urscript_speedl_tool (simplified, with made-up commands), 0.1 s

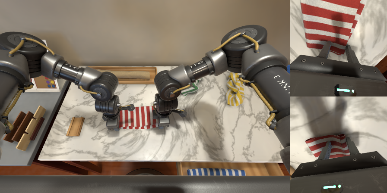R 78 628 290, 0 100 6, 6 6 -100, 49. L -141 628 279, 0 100 6, 5 6 -100, 48. Base. Head 0 54. Camera 1462, 0 81 58, 100 0 0

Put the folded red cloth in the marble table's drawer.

right: speedl(in_tool([-0.004, -0.012, 0.001, 0.00, 0.00, 0.00]), a=5)
right: rq_move(146)
left: speedl(in_tool([0.002, -0.011, 0.001, 0.00, 0.00, 0.00]), a=5)
left: rq_move(149)
set_base([0.000, 0.000, 0.00])
set_head([0.00, 0.00])
